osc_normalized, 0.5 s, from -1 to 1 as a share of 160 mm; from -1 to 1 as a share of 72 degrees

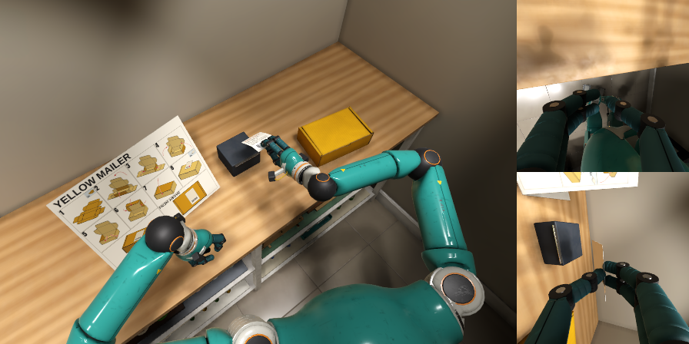R 602 70 219, 88 37 -29, 27 12 96, 0, tips 0 -5 145, 12 8 146, -12 8 146. L 333 285 183, 11 -28 -95, 25 -92 30, 9, tips 0 14 145, 12 -12 146, -12 -12 146. Base. Camera 55 226 976, 52 -12 -85, -23 -97 0

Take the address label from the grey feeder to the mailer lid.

[-0.062, -0.367, 0.625, -0.007, 0.016, 0.038, 1.00, 0.000, 0.000, 0.000, 0.000, 0.000, 0.000, 0.000, 0.000, 0.000, 0.000, 0.000, 0.000, 0.000, 0.000, 0.000, 0.86, 0.000, 0.000, 0.000, 0.000, 0.000, 0.000, 0.000, 0.000, 0.000, 0.000, 0.000, 0.000]
